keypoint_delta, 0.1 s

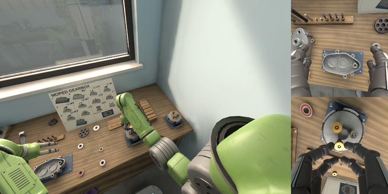R -109 685 395, 0 100 1, -70 0 -71, 18, tips 18 -17 146, 18 17 147, -18 10 146, -18 -10 146. L -553 616 196, -29 91 30, 89 15 43, 126, tips 18 74 147, 18 -74 147, -18 -74 147, -18 74 147. Base. Camera 781, 0 72 70, 100 0 0

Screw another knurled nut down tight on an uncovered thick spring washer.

R500500500497500497503500503t500500500i500500500m500495500r500505500 L500500500500500500500500500 B500500500
